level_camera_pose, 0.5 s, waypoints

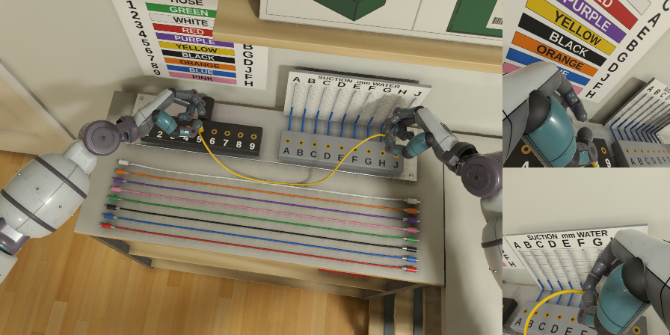R 304 917 415, -69 72 12, 16 -1 99, 0, tips 24 48 134, 28 68 136, 8 54 88. L -127 963 483, 90 41 -14, -15 -1 -99, 3, tips 24 -42 133, 26 -75 135, 8 -54 93. Base. Camera 1094, -1 94 35, 100 1 0
R576729354431572512516499599000t500500500i500500500m500500500 L468741371590541486485499401003t500500500i500500500m500500500 B500500500

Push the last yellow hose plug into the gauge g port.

R571737356411544514515500599000t501504498i500496498
